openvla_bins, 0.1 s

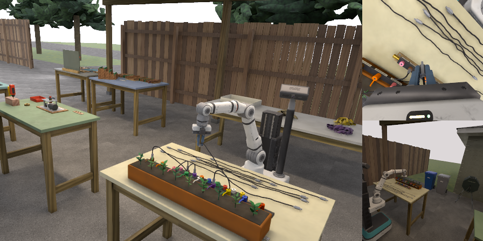R 117 143 1674, -7 94 33, 99 4 10, 14. Base. Camera 816, 6 -96 -29

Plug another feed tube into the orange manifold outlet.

133 132 117 118 137 130 0 128 128 128
